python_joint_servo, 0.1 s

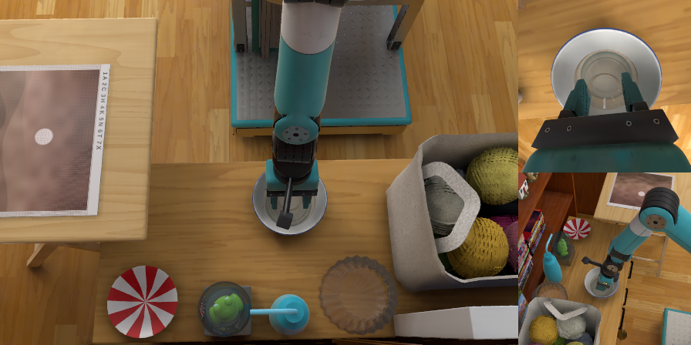R joints 6 49 117 -2 -2 -6, 672 -140 556, 26 1 -97, 0 -100 -1, 51. Torso joints 432. Camera 922 -211 1483, -31 1 -95, 2 100 0
arm.servo_j([0.113, 0.863, 2.050, -0.038, -0.030, -0.109])
arm.gripper.move(0.051)
torso.move(0.432)

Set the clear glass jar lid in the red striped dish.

arm.gripper.move(0.042)
